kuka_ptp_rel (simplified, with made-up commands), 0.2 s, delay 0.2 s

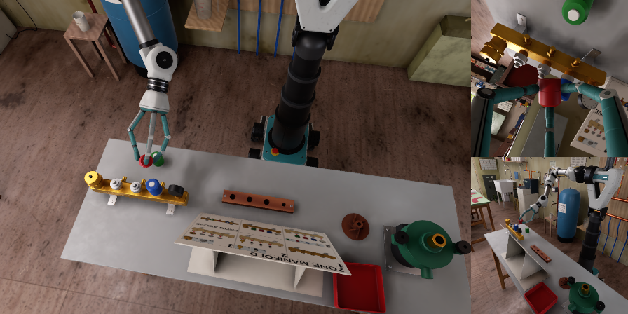R joints 62 95 -115 120 -39 -34 38, 492 -452 156, 84 -5 -53, 10 99 6, 36, tips 0 -25 198, 22 13 199, -19 12 198. Torso joints 472. Base. Camera 825 -108 947, -44 -9 -89, -18 98 -2

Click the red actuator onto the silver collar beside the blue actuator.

PTP_REL {A1 0.83, A2 -2.38, A3 -0.61, A4 -6.37, A5 -13.32, A6 -2.34, A7 20.15}
GRIP(21.2)
